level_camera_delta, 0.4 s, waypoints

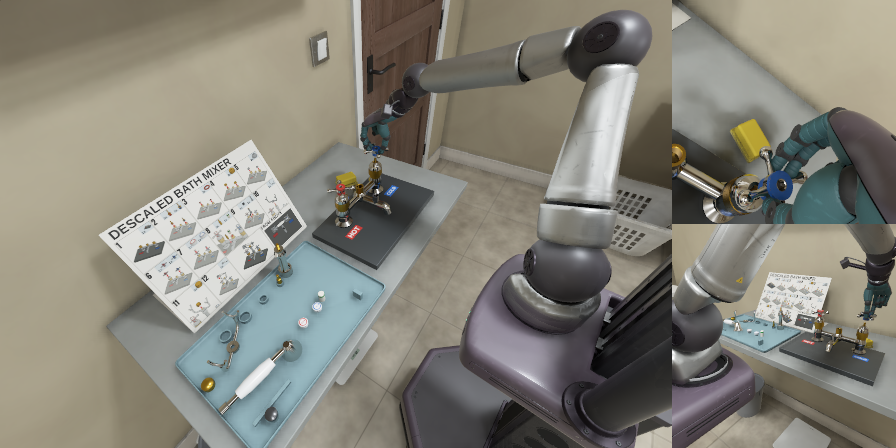R 75 509 819, 2 100 -1, -80 2 59, 23, tips 15 27 124, 23 64 125, 6 66 125, -10 43 56, -22 42 51. Base. Camera 1504, -6 71 71, 100 9 0

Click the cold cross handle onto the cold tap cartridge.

R498505498502498500485t501516496i499493498m500493497r500500500l500500500 B500500500
